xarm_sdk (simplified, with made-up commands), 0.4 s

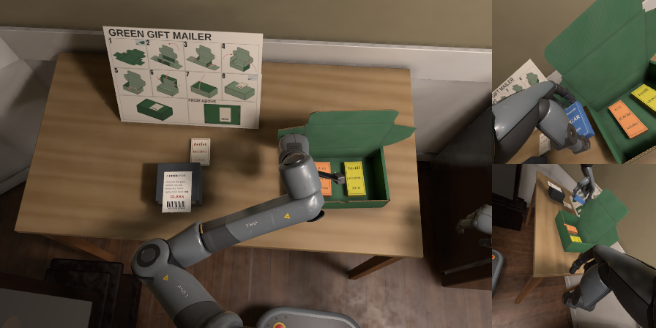R 414 -291 147, -1 0 -100, 57 82 -1, 23, tips 17 19 124, 26 74 125, 6 44 74, -13 40 67. L 544 152 179, 0 0 -100, -99 -14 0, 45, tips 17 -3 124, 27 -84 125, 6 -45 63, -14 -43 56. Base. Camera 145 216 1213, 34 5 -94, 12 -99 -2
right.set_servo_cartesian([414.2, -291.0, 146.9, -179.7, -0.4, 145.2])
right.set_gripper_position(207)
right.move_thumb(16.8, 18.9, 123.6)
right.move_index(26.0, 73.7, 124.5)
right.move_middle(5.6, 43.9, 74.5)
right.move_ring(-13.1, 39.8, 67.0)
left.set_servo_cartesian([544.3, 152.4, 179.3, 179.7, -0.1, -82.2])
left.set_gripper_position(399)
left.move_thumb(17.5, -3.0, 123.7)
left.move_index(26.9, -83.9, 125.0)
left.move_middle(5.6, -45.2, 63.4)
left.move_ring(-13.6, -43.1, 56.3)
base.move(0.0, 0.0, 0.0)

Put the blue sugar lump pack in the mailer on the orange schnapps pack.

right.set_servo_cartesian([414.0, -291.1, 146.7, -179.8, -0.4, 145.2])
right.set_gripper_position(206)
right.move_thumb(16.9, 19.0, 123.6)
right.move_index(26.0, 73.3, 124.5)
right.move_middle(5.6, 43.8, 74.3)
right.move_ring(-13.2, 39.8, 67.0)
left.set_servo_cartesian([557.2, 61.7, 139.1, 179.7, -0.1, -82.2])
left.set_gripper_position(262)
left.move_thumb(19.4, -16.9, 123.8)
left.move_index(26.0, -70.8, 123.8)
left.move_ring(-13.5, -43.2, 56.4)
